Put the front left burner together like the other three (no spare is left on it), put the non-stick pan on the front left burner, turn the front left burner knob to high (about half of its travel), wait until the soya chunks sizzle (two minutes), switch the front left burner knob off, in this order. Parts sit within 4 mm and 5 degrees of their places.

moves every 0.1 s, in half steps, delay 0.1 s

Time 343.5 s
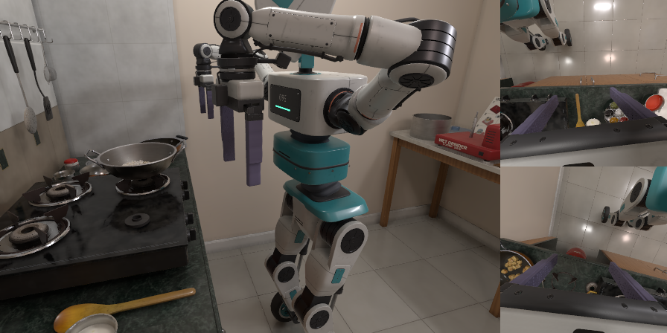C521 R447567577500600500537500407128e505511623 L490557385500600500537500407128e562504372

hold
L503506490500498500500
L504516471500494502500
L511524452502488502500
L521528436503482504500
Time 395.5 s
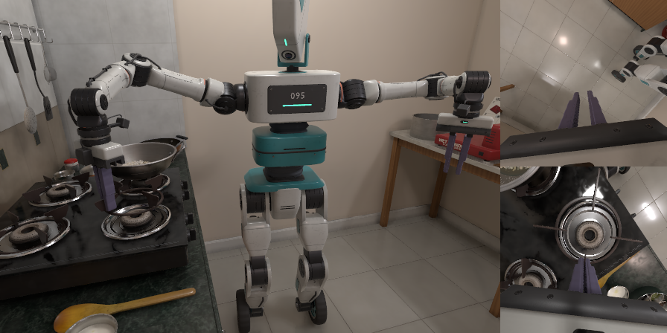C521 R405596415499600500584501446003e406513490 L650591460500600500417500555020e670535531

R508524489
hold
hold
hold
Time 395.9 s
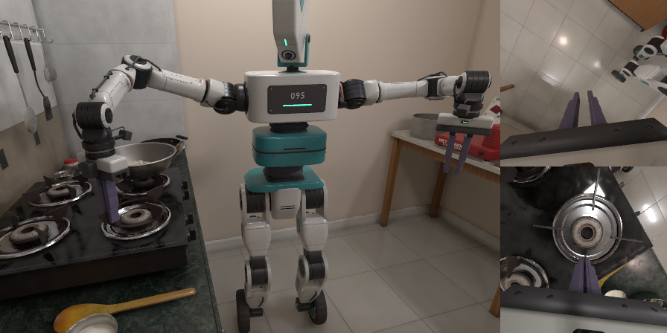C521 R406601413498600499586501450003e407515486 L650591460500600500417500555020e670535532

R500498500502500500500
hold
R500506500
R498518502
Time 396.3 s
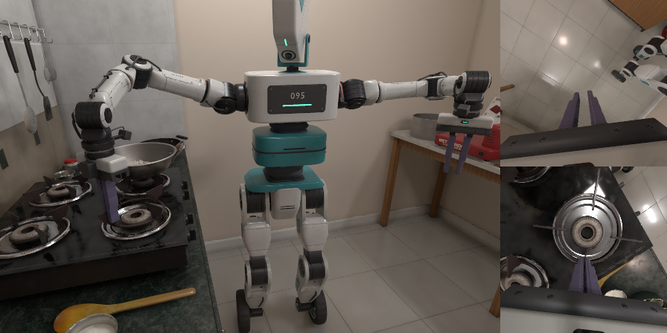C521 R406601413498600499586501450003e407515486 L650591460500600500417500555020e670535532

R496524503502500500500
R498522500
R500518500
R500516502
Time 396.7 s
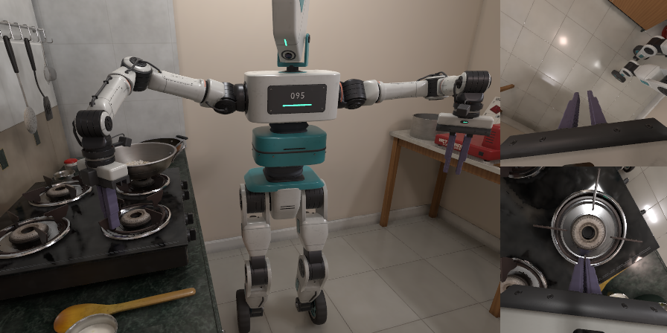C521 R405606413498600500586501450003e407516485 L650591460500600500417500555020e670535532

R500510502
R500504500
hold
hold
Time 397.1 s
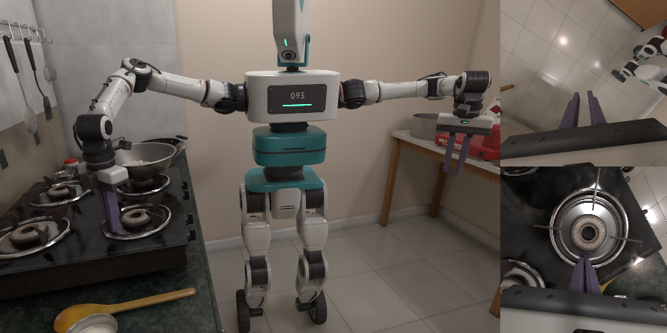C521 R405608413499600500586501450003e407517484 L650591460500600500417500555020e670535532

R500502500500500502521
hold
hold
hold
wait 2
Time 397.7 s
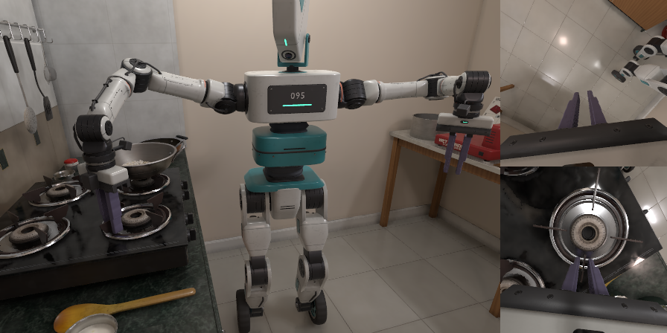C521 R405608413499600500586501450024e407517484 L650591460500600500417500555020e670535532

R500496500
R500476500
R500454500
R502438500
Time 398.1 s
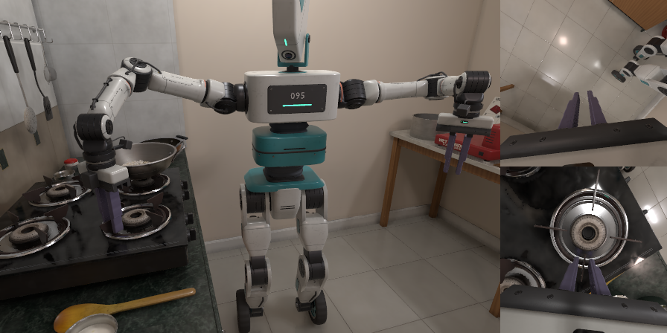C521 R405606413498600500586501450024e407516485 L650591460500600500417500555020e670535532

R502436500
R500460500
R500486500
hold
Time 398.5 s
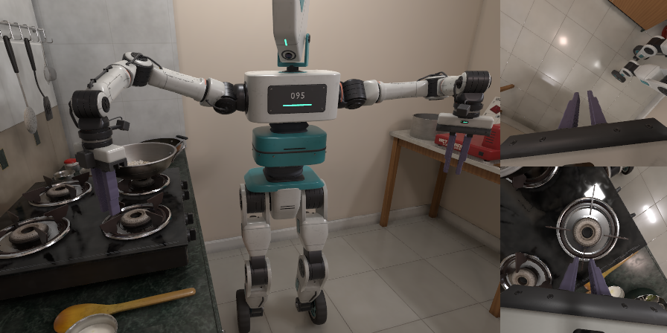C521 R406594413498600499586501450024e408513487 L651591460500600500417500555020e670535532

hold
R494484515502500502500
R488464528505500505500
R484446543505500509500e496476531
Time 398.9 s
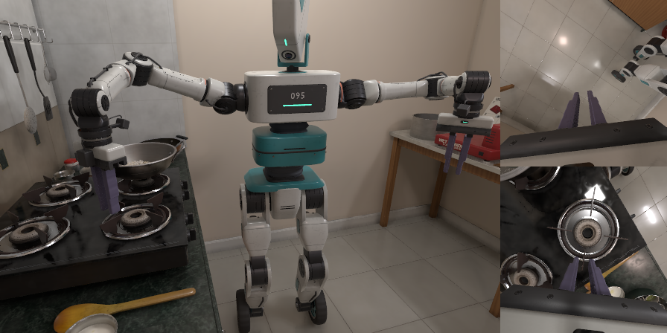C521 R405593414498600500586502450024e407512488 L650591460500600500417500555020e670535532

R481436551508502513500e497472537
R480428555508502513500
R478430558510502513500
R476434558510502515500
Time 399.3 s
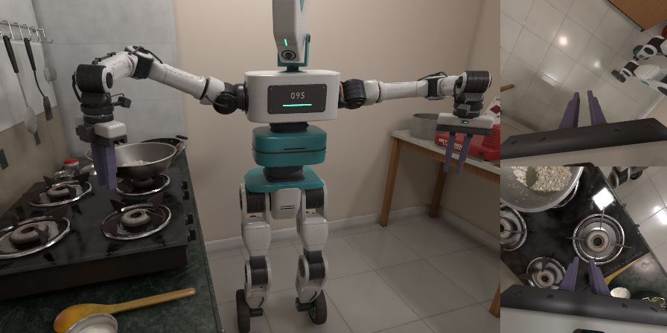C521 R401579424489599505585511449024e406508496 L650591460500600500417500555020e670535532

R476442558510502515500
R479464551510500511500
R484486541507500509500
R491500523
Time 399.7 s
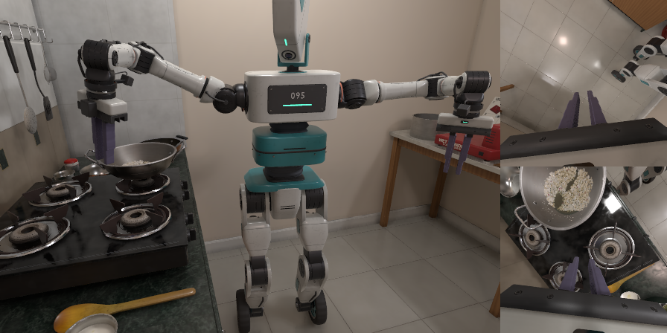C521 R397568436480597511583522450024e405505504 L651591460500600500417500555020e670535531

hold
R500500500
R500500500502500500500
R500500500
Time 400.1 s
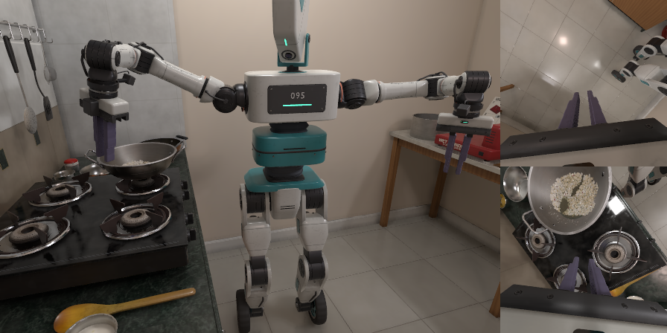C521 R395567439478597513583525450024e405505506 L650591460500600500417500555020e670535532

hold
B500500499
B498500493
B494500482
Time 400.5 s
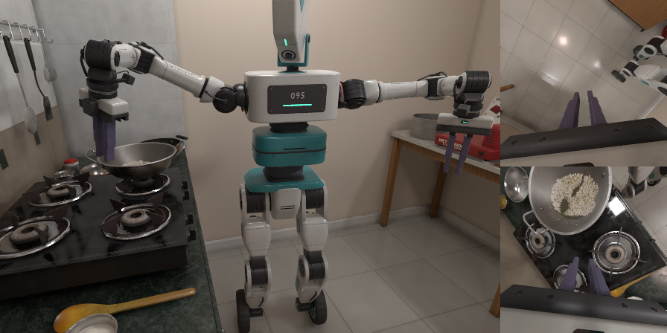C521 R395568439478597513583526450024e405505505 L650591460500600500417500555020e670535531

B489500469
R497500505 L498498500 B485501457
B481501446
L498500498 B479501437
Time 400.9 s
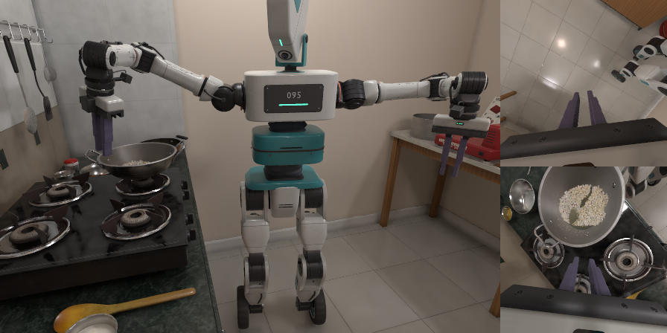C521 R387568456479597515578526443024e402505520 L643591454500600500422500562020e668535524

B477501431
R498500502 B475502427
B474502425
B475502425
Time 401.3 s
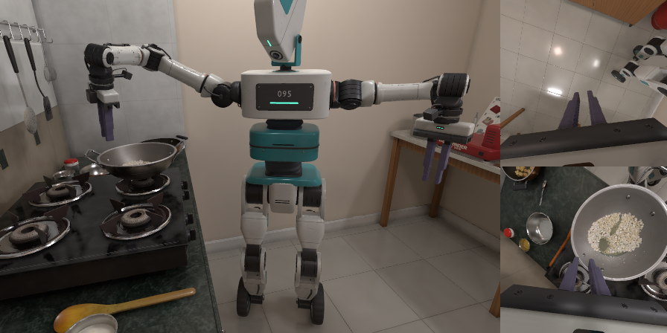C521 R373568497483597519565525428024e401505557 L622591442500600500436500577020e662535505

B476502428
B477501433
B480501440
B483501449
